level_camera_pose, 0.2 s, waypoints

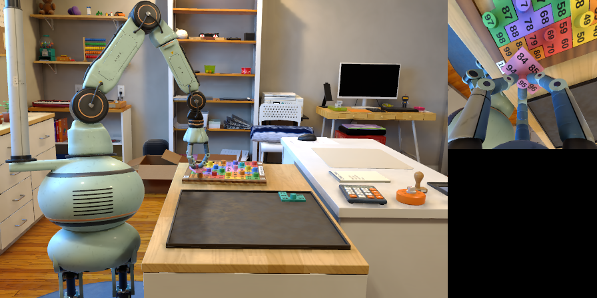R -103 400 1573, -1 100 -1, 59 -1 -81, 16, tips 0 -16 147, 15 9 147, -13 8 146. Base. Camera 1197, 0 21 98, 100 -2 0
R474600643499600499559499419016t500500500i500500500m500500500 B500500500

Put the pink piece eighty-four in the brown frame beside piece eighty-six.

R473600668499600499537500407001t500507497i492494496m508496496
